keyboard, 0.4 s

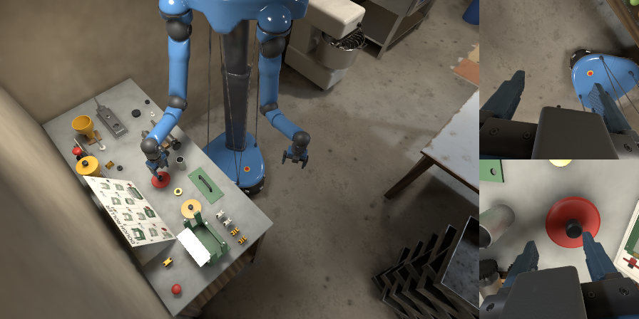R -394 1278 692, 0 100 0, -56 0 -83, 65. L 298 1271 732, 0 100 0, -97 0 26, 94. Base. Camera 1380, 1 86 51, 100 -1 0

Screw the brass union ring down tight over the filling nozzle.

R> d64 f26 s62 q8
